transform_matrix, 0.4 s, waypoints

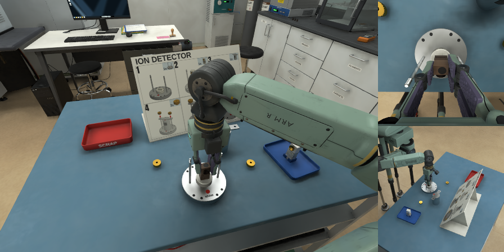R 542 -102 86, 0 0 -100, 7 -100 0, 25. Base. Head -9 40. Camera 240 -13 489, 76 -11 -64, -15 -99 0
matrix: 0.997 0.073 -0.001 0.542 0.073 -0.997 -0.004 -0.102 -0.001 0.004 -1.000 0.086; gripper: 0.025
base: 0.000 0.000 0.000
head: -0.151 0.699

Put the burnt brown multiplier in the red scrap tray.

matrix: 0.997 0.074 -0.001 0.546 0.074 -0.997 -0.003 -0.096 -0.001 0.003 -1.000 0.209; gripper: 0.014
head: -0.149 0.699
